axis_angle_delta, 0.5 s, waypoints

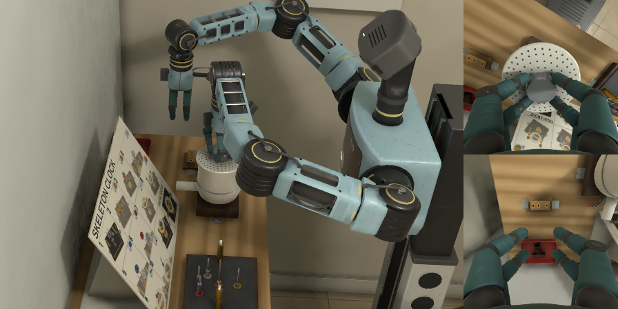R 528 -290 176, 0 0 -100, 0 100 0, 34, tips 18 -25 131, 19 25 131, -19 25 131, -19 -25 131. L 416 -116 171, 0 0 -100, -42 91 0, 28, tips 19 22 130, 19 -22 130, -19 -19 130, -19 20 130. Base. Camera 446 1311 1214, -3 -81 -59, -100 -1 6

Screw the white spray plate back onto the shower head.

right position: 0.0 -0.1 0.0; gripper: 3.4; index: 0.0 0.0 0.0; middle: 0.0 -0.1 0.0; ring: 0.0 0.1 0.0
left position: -0.1 -0.2 0.1; rotation: 0.03 0.29 0.96 0.6; gripper: 4.1; thumb: -0.1 0.7 0.1; index: 0.0 -0.6 0.0; middle: 0.0 -1.0 0.1; ring: 0.0 1.0 0.1
base: 0.0 0.0 0.0
